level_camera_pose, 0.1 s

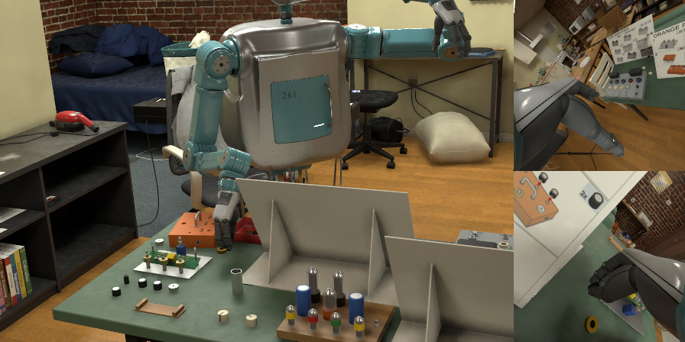R -121 755 1718, -1 100 0, -40 0 -92, 4, tips 16 36 125, 24 56 126, 6 54 126. L 516 315 1961, 0 100 0, -41 0 91, 96, tips 15 12 123, 21 -106 124, 4 -106 125. Base. Camera 807, -2 31 95, 100 6 0
R470689679499600500460500408004t500500500i500500500m500500500 L629579740500600500459500591096t500500500i500500500m500500500 B500500500

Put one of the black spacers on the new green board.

R470688679499600500460500408000t500507498i499496499m500495498
